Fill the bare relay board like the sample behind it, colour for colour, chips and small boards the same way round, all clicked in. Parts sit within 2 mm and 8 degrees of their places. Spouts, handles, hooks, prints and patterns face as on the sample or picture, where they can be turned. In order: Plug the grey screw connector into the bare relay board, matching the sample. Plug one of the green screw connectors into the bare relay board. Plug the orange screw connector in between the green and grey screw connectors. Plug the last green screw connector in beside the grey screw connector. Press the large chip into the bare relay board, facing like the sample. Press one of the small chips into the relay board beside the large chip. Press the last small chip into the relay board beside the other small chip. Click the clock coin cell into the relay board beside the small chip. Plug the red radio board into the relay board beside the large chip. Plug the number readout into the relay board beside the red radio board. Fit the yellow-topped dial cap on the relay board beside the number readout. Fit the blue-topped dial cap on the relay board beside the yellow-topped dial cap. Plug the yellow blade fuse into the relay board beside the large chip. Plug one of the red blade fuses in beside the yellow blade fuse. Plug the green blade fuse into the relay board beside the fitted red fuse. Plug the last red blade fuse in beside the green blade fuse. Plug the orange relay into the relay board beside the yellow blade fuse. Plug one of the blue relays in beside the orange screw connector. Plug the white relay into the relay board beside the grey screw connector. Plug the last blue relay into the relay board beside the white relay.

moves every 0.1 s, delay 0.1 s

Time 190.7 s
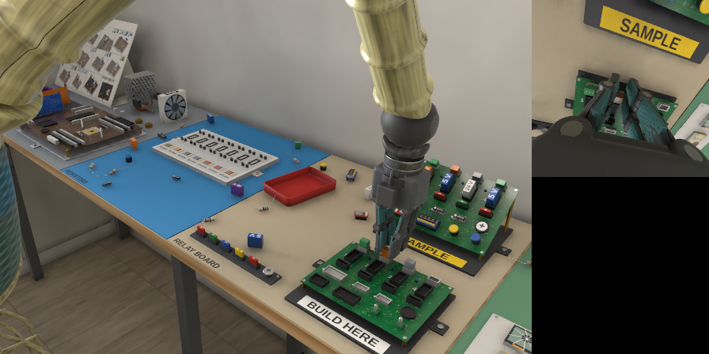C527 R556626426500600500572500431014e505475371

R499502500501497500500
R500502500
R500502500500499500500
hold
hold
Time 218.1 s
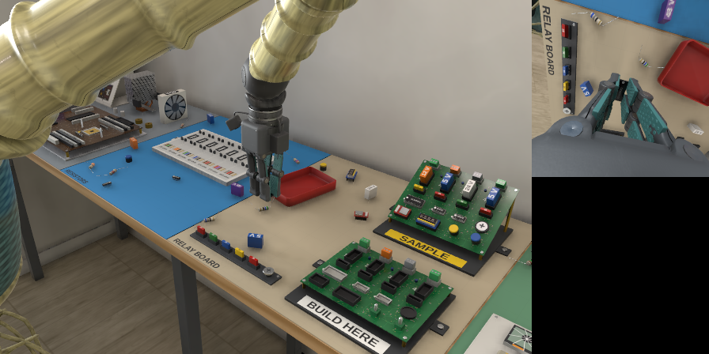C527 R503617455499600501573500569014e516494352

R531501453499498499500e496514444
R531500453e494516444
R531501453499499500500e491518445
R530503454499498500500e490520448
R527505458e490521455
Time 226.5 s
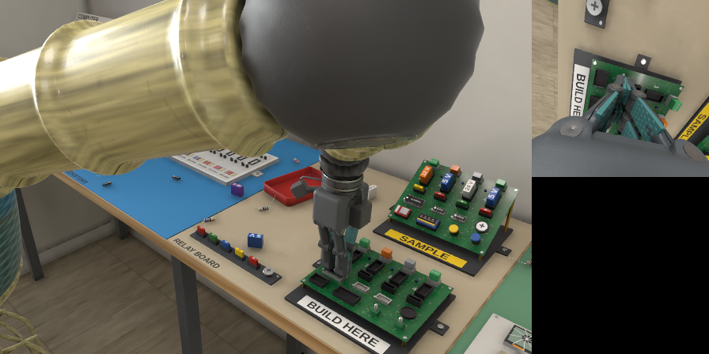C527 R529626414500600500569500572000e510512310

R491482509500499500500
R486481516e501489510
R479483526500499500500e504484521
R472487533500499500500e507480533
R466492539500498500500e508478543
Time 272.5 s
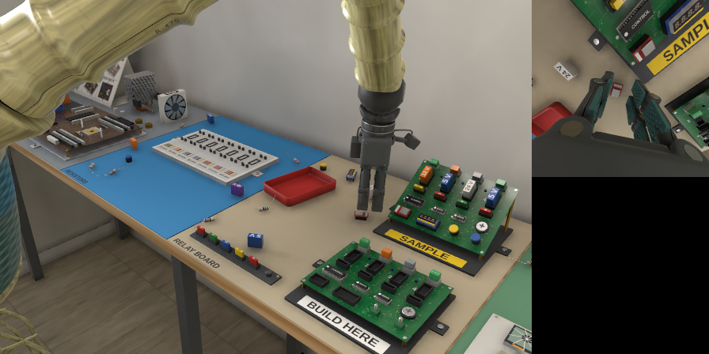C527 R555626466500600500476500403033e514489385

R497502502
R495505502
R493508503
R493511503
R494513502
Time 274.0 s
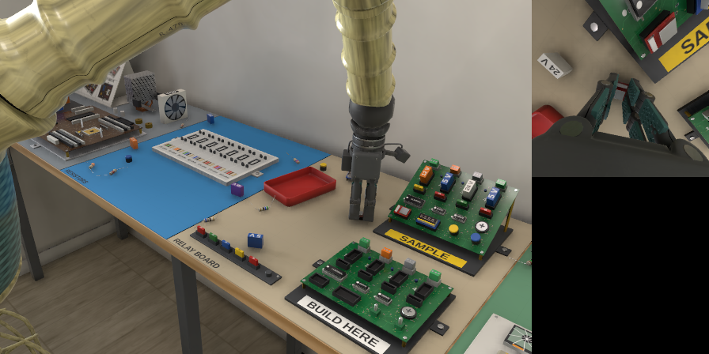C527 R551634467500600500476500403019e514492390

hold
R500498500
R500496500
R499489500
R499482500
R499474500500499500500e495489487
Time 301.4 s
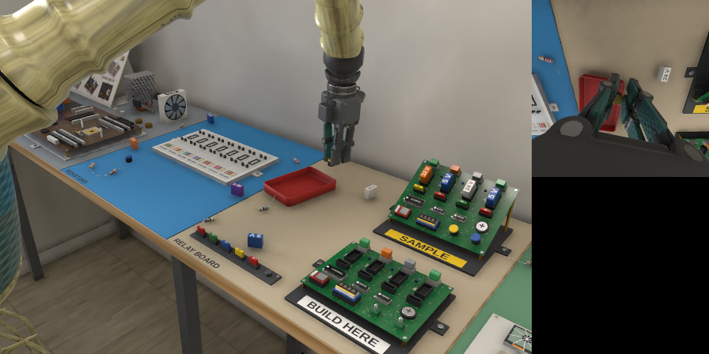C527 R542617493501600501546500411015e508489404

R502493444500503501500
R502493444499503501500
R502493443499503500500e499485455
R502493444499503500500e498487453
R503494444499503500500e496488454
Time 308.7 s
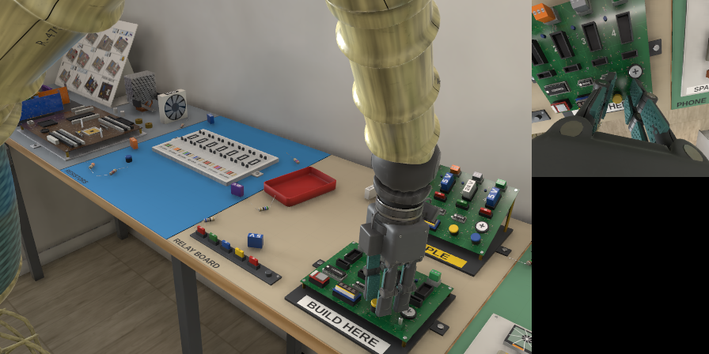C527 R545625391500600500528500404025e497479323

R491480509e491489500
R485480517500500500504e492487506
R477485527e495485517
R469491535e498484527
R465496540e500485535
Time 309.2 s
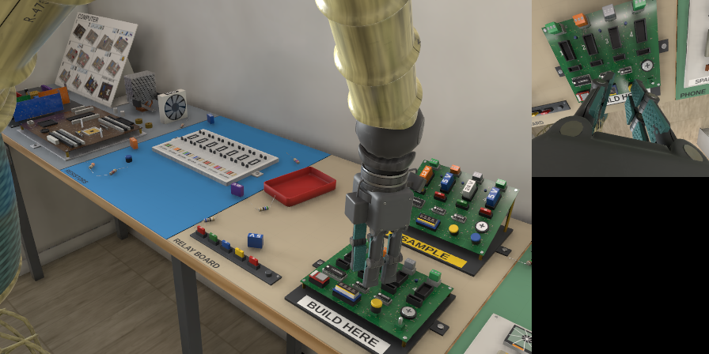C527 R535615402500600500528500404029e494471330

R463499542e501486540
R462500542e501487542
R462500543e500488543
R462500543e498489545
R462501543e497490546
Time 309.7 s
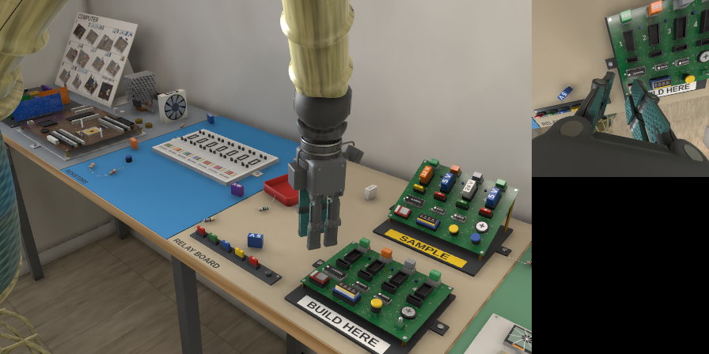C527 R517615423501600500528500404029e493463354

R462501543e495492547
R462501543e493493547
R462500543e491494547
R462500543e490495547
R462501543e488496547
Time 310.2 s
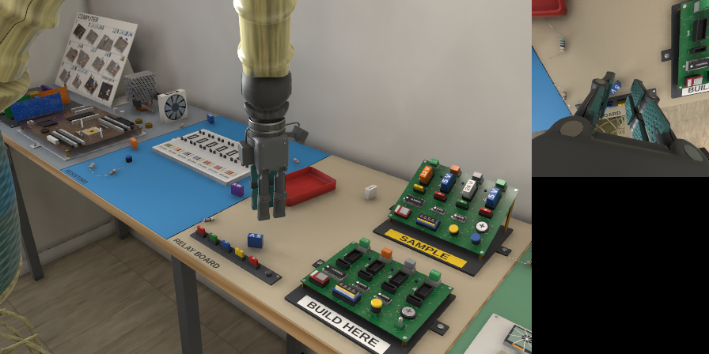C527 R497615446501600500528499404029e488458382

R462501543e487498546
R462501543
R462500543
R462501543e484502541
R463501543
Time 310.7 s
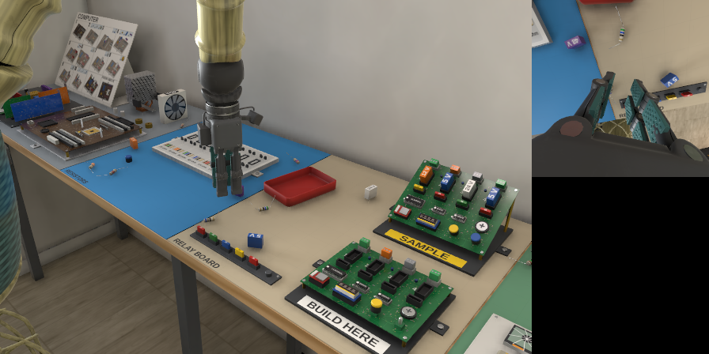C527 R476616470501600499528499404029e479457408

R463501543
R462501543e483506537
R462502543e484509535
R463503543501500501500e482509536
R463503542e480510536
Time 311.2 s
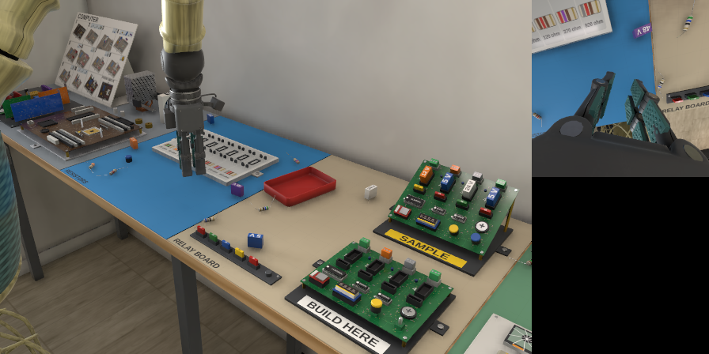C527 R454617495501600500528499404029e468460430

R463503543e480510534
R462504542e480512533
R463504542
R463504542
R463505542e479516531
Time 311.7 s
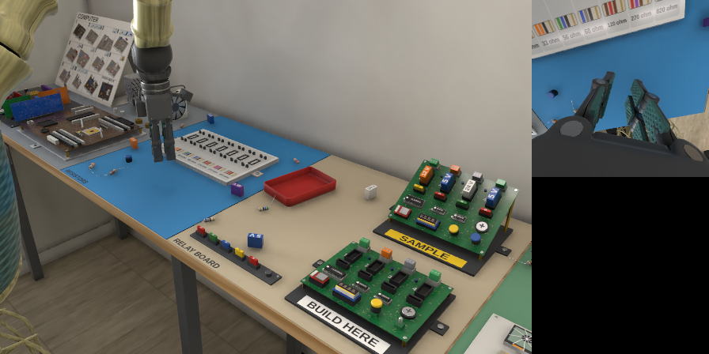C527 R436619516501600500528499404029e455467449

R463506541e481518530
R465506539
R470507534
R476509527e493520520
R485509518e504519513
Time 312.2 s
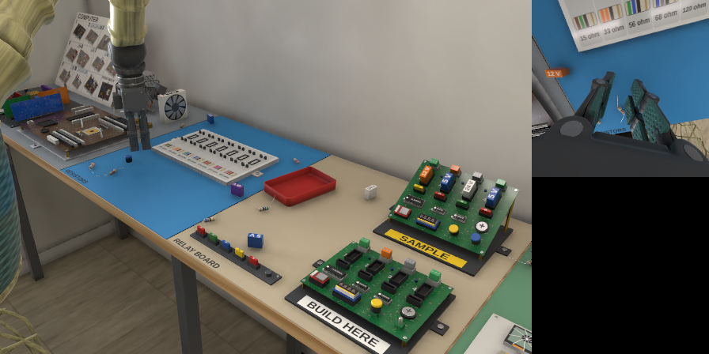C527 R416623539501600500528499404029e446477464

R493508510e506514508
R497505504e508509503
Re508506500
R500501499
hold
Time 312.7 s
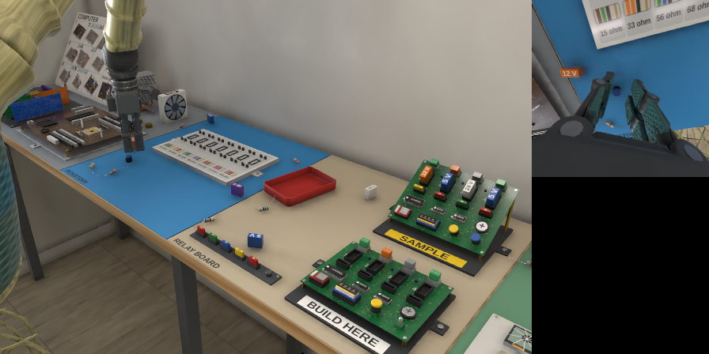C527 R414626541500600500528500404029e449482466

R500500500
hold
hold
hold
hold
R499502500
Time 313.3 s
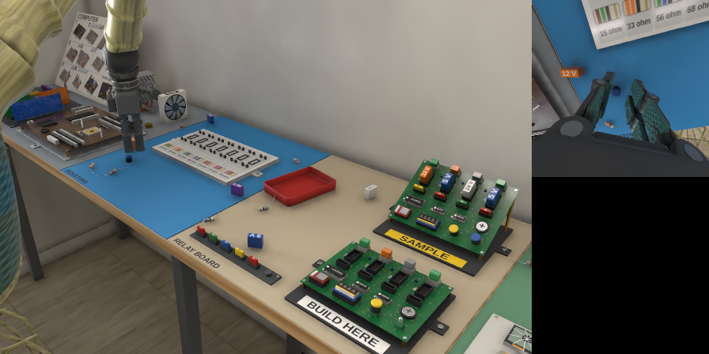C527 R414626541500600500528500404029e449482466

R498505501e503506503
R497509501e508510504
R498512501e510513505
R499513501e507513506
R499511501e506511505
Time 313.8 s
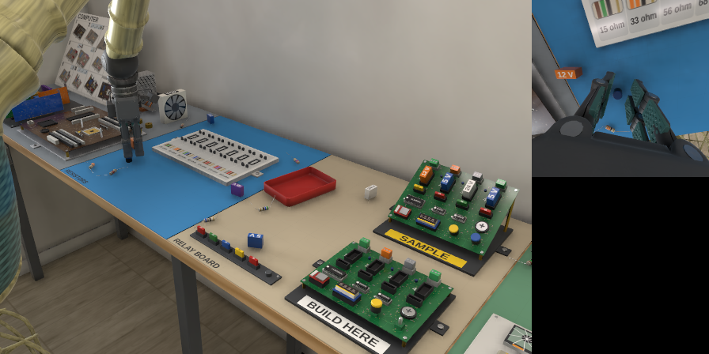C527 R413631542500600500528500404029e452487468

R499509500e507510503
R500505500e508509501
R500502500e509508500
Re506504499
hold
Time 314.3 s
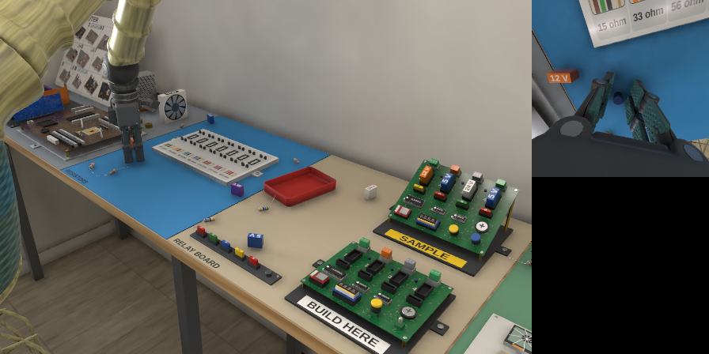C527 R413634542500600500528500404029e456492469

hold
R500500500500500500479
hold
hold
hold
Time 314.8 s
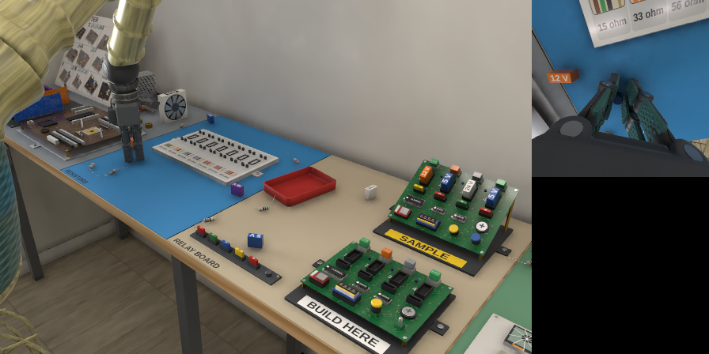C527 R413634542500600500528500404015e456492469

hold
hold
R500498500
R500495500
R500489499
R502482498
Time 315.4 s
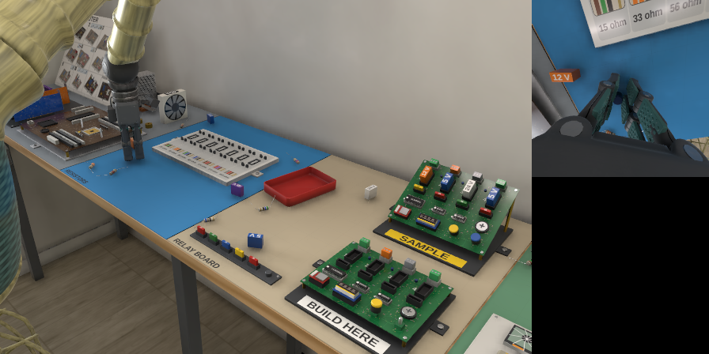C527 R413631542501600500528500404015e456490468

R506477493500499500500
R511476486500498501500
R520479477500496501500e522483474
R528485470499495500500e527485471
R534491464499495500500e528486468
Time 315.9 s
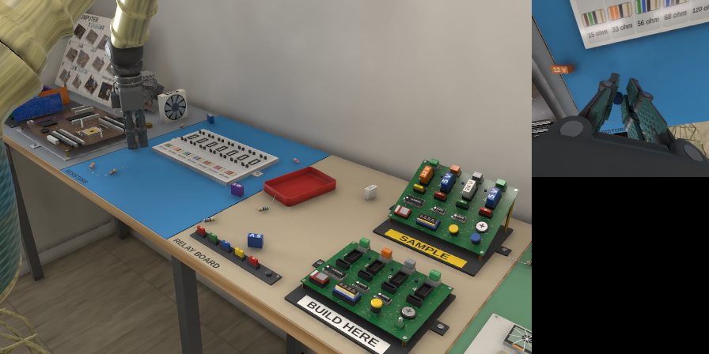C527 R423620530500600501534501406015e465481456

R536494460499495500500e529487465
R537495458499494500500e529488463
R538495458500494499500e529489461
R538496459500494499500e528491460
R537496459499494500500e527493459
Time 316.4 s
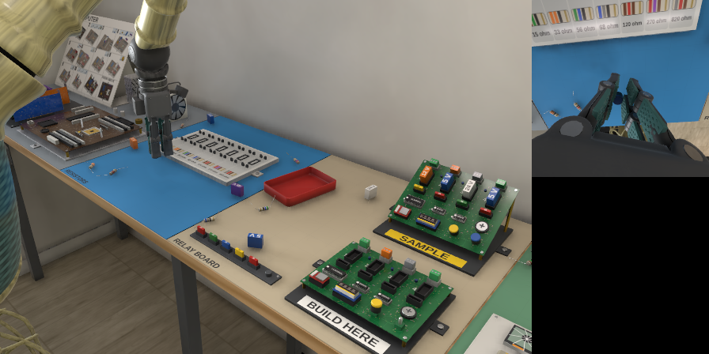C527 R441617509500600501543501410015e480474435

R538496459499494500500e526494457
R538496459499494499500e525495456
R538497458499494499500e524497454
R538497458499494500500e523498452
R537497459499494500500e522500450
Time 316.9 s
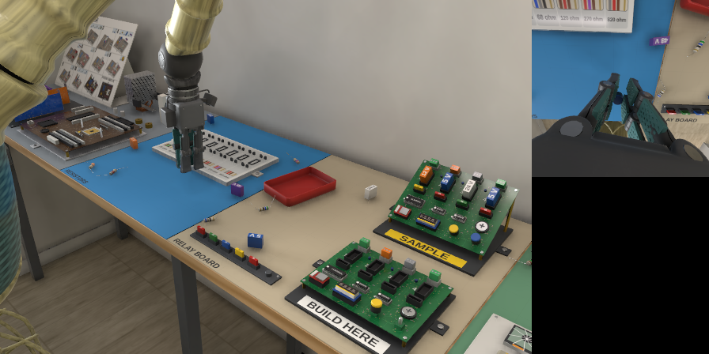C527 R464615484499600501555501416015e494472409

R538498459500494499500e520502449
R538499458500494499500e518503447
R538498458499494499500e516505446
R538498458499494499500e514507445
R538498459499494499500e511508444
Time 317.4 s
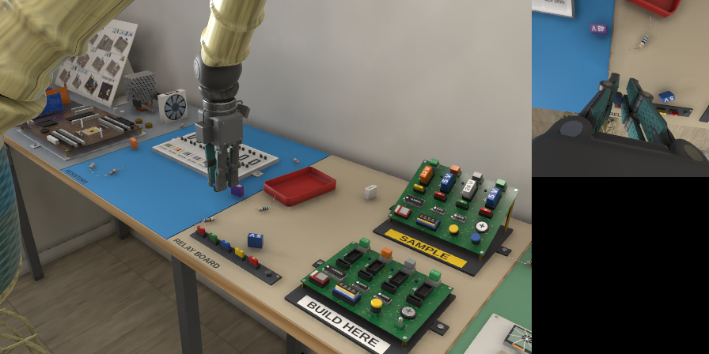C527 R484614461500600501564501423015e505475378

R539498458499494499500e508509444
R539498458499494500500e506510443
R538498458499494500500e503512445
R538498459499495499500e501514444
R538498458499495499500e498516444
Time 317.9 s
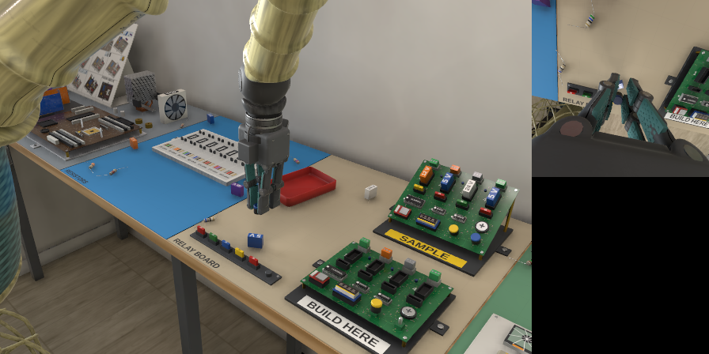C527 R505614437499600501572501431015e508482345

R539498458499494499500e496517446
R539499458499494499500e494518449
R539500458499494499500e493520452
R539502458499494499500e492521454
R539502458499494499500e491522457
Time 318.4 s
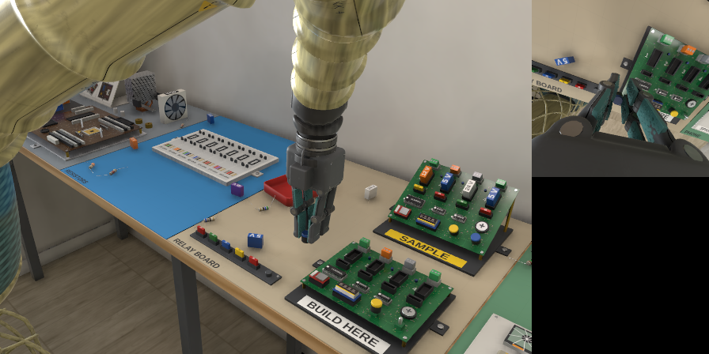C527 R525614414499600501580502440015e504494315

R539503458499494499500e490523460
R539504458499494499500e490523464
R538504459498495499500e490522468
R536504461498495499500e491521473
R531507466499496499500
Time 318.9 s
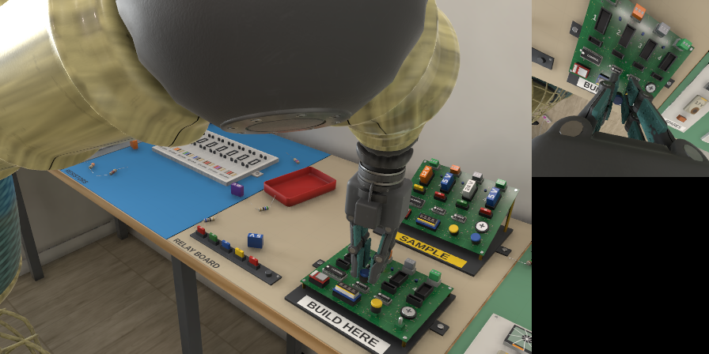C527 R544618392499600501586501449015e498508295

R525509473499497499500
R516509483499498499500
R509508491499499499500e500506497
R504505497
hold
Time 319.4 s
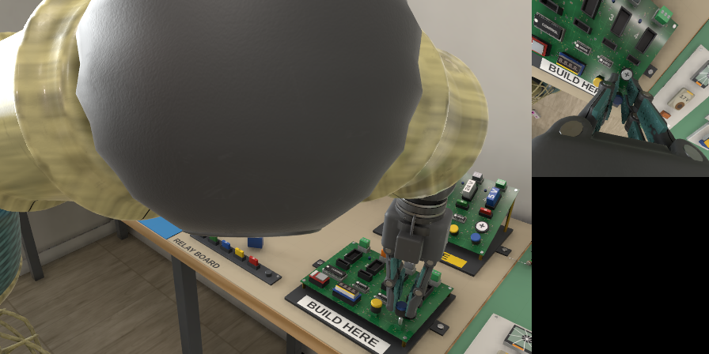C527 R551622385500600500588500452015e497513291

hold
hold
hold
R500500500
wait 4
R499499501
hold
R499499501
hold
hold
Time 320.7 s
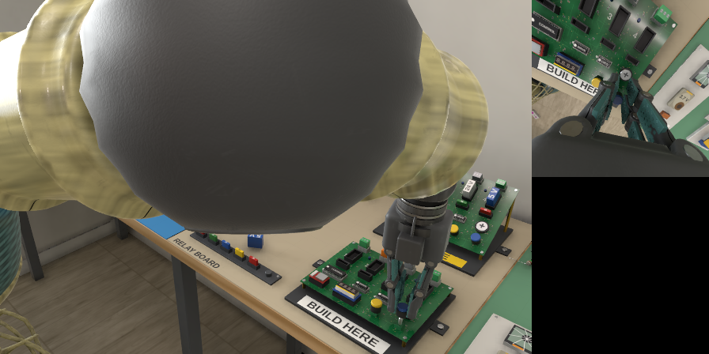C527 R551622386500600500588500452015e498512291

R499501500
R499503501
R499504501
R499503501
R500502500
R500502500
